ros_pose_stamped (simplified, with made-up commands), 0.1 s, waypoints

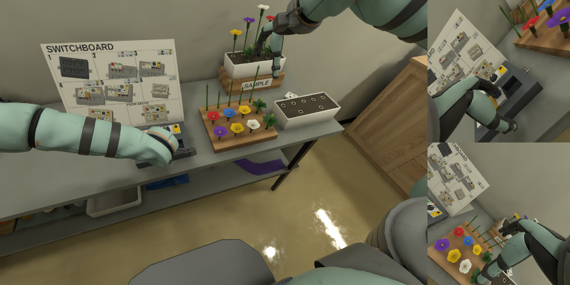R 483 -278 327, 0 0 -100, 100 0 0, 81, tips 13 -10 103, 18 89 104, 3 90 105. L 485 2 54, 3 1 -100, -100 0 -3, 59, tips 13 -4 105, 17 -75 105, 3 -76 104. Base. Camera 133 -26 552, 56 -21 -80, -30 -95 4
right_pose: {position: {x: 0.4835, y: -0.2781, z: 0.3270}, orientation: {x: -0.707, y: -0.707, z: -0.001, w: 0.000}}
right_gripper: {position: 0.0806}
right_thumb: {thumb_x: 0.0126, thumb_y: -0.0104, thumb_z: 0.1033}
right_index: {index_x: 0.0178, index_y: 0.0890, index_z: 0.1043}
right_middle: {middle_x: 0.0034, middle_y: 0.0896, middle_z: 0.1053}
left_pose: {position: {x: 0.4850, y: 0.0017, z: 0.0535}, orientation: {x: -0.707, y: 0.707, z: -0.008, w: 0.017}}
left_gripper: {position: 0.0594}
left_thumb: {thumb_x: 0.0131, thumb_y: -0.0035, thumb_z: 0.1048}
left_index: {index_x: 0.0174, index_y: -0.0753, index_z: 0.1051}
left_middle: {middle_x: 0.0031, middle_y: -0.0757, middle_z: 0.1041}
base: {forward: 0.0000, left: 0.0000, turn_left: 0.000}

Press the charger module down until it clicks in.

right_pose: {position: {x: 0.4859, y: -0.2783, z: 0.3262}, orientation: {x: -0.707, y: -0.707, z: 0.000, w: 0.001}}
left_pose: {position: {x: 0.4847, y: 0.0021, z: 0.0389}, orientation: {x: -0.707, y: 0.707, z: 0.002, w: -0.001}}
left_gripper: {position: 0.0583}
left_thumb: {thumb_x: 0.0131, thumb_y: -0.0041, thumb_z: 0.1048}
left_index: {index_x: 0.0180, index_y: -0.0742, index_z: 0.1054}
left_middle: {middle_x: 0.0038, middle_y: -0.0743, middle_z: 0.1049}
base: {forward: -0.0004, left: -0.0007, turn_left: 0.000}
